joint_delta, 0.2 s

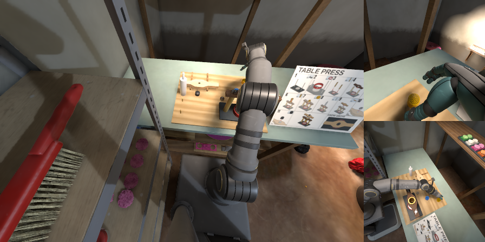R joints -1 40 -17 65 -15 37 79, 684 -144 940, 44 17 -88, 35 -93 0, 70, tips 13 -2 105, 18 80 105, 3 81 105. Torso joints 437. Base. Camera 7 167 1393, 51 6 -86, 12 -99 0

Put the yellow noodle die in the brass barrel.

R525571497497507430510501t500500500i500500500m500500500 B500500500
